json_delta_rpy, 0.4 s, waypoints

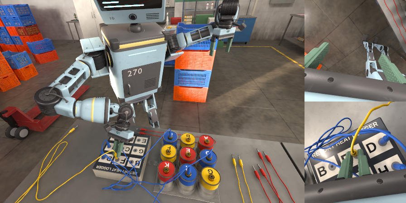R 435 -304 110, 34 -45 -83, -80 -61 1, 12. L 328 376 439, 1 0 -100, 0 -100 0, 110. Base. Camera 904 -326 710, -74 35 -58, 45 89 -4

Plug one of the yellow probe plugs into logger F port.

{"right": {"position": {"x": 0.1, "y": -1.1, "z": -12.6}, "rotation": {"roll": 0.3, "pitch": 0.4, "yaw": 0.0}, "grip": 0.00}, "left": {"position": {"x": 0.5, "y": -0.2, "z": 0.0}}, "base": {"forward": 0.2, "left": 0.0, "turn_left": 0.0}}
